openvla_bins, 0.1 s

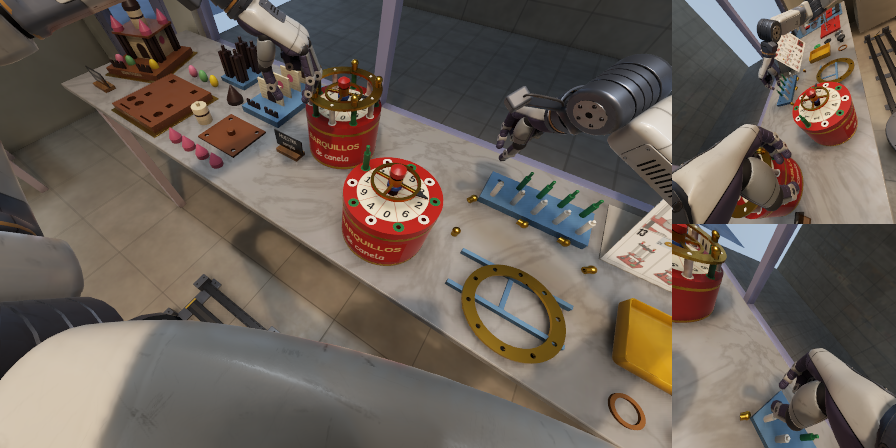R 350 -157 552, 0 49 87, 13 -87 48, 9, tips 15 30 124, 15 64 125, 6 43 74, -10 40 66, -22 39 59. L -81 -241 484, 0 54 84, -100 0 -1, 33, tips 15 -22 125, 24 -71 126, 6 -71 125, -10 -40 66, -21 -39 60. Camera 550, 0 -55 -84

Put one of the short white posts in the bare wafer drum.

141 135 140 128 130 130 22 128 128 128 128 128 128 128 128 128 128 128 128 128 128 128 128 128 128 128 128 128 89 128 128 128 128 128 128 128 128 128 128 128 128 128 128 128
